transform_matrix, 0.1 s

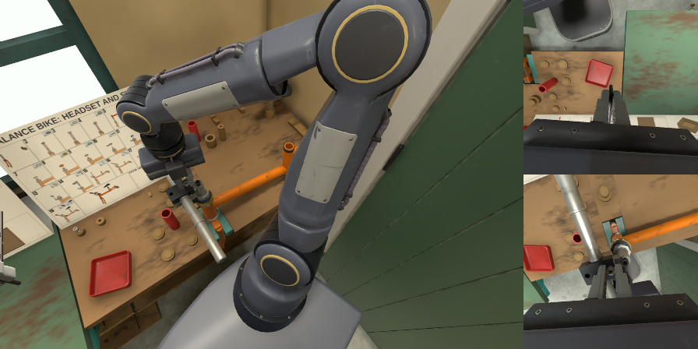R 338 -183 1026, 0 -1 -100, -48 -88 1, 12. L 401 140 1081, 0 0 -100, 37 93 0, 5. Base. Camera 16 -56 1512, 34 -43 -83, -78 -62 0
right matrix: 0.879 -0.477 -0.001 0.338 -0.477 -0.879 -0.006 -0.183 0.002 0.005 -1.000 1.026; gripper: 0.012
left matrix: -0.929 0.371 -0.001 0.401 0.371 0.929 -0.003 0.140 0.000 -0.003 -1.000 1.081; gripper: 0.005
base: 0.000 0.000 0.000

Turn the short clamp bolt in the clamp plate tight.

right matrix: 0.609 -0.793 0.004 0.338 -0.793 -0.609 -0.001 -0.183 0.003 -0.003 -1.000 1.027; gripper: 0.000
left matrix: -0.929 0.371 -0.001 0.401 0.371 0.929 -0.004 0.140 -0.001 -0.004 -1.000 1.081; gripper: 0.000
